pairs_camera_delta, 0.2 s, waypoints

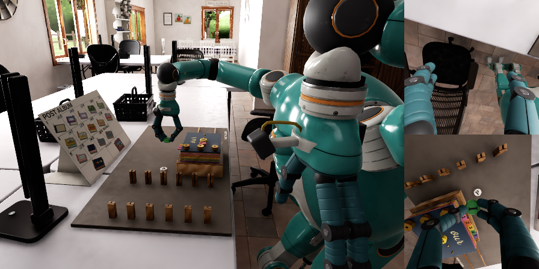R -128 10 1022, -4 93 37, -94 -16 31, 17, tips 0 -17 144, 12 18 146, -12 17 146. L 127 113 332, -1 93 36, -15 -35 92, 126, tips 0 75 145, 12 -74 147, -12 -74 147. Base. Camera 1275, 1 -94 -35

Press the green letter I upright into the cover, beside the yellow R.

R: position x=+41 y=-13 z=+34 rotation rx=-0.1 ry=-4.2 rz=-2.2 grip=-15 thumb thumb_x=+0 thumb_y=+31 thumb_z=-18 index index_x=+0 index_y=-27 index_z=-12 middle middle_x=+0 middle_y=-25 middle_z=-11 | L: position x=+0 y=+0 z=+0 rotation rx=-0.1 ry=+0.0 rz=+0.0 | base forward=+0 left=+0 turn_left=+0.0
